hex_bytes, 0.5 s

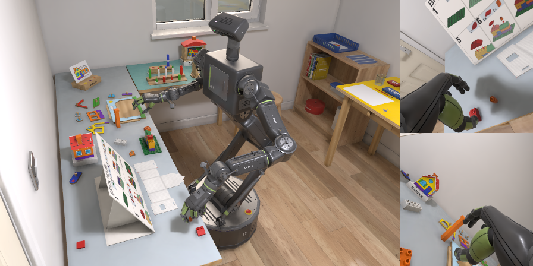R -325 997 1703, -69 72 -9, -65 -67 -35, 55, tips 15 12 124, 24 81 125, 6 81 125, -10 40 66, -22 39 60. L 13 1033 929, 3 100 -7, 88 1 47, 57, tips 15 -10 124, 23 -83 126, 7 -83 125, -10 -40 66, -21 -39 59. Base. Camera 1109, 2 56 83, 100 -3 0

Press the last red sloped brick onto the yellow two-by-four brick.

7F08028077F18067F96D18008008008008008008008008008008008008008008006CD85197773F8CF91965D800800800800800800800800800800800800800800800800800800
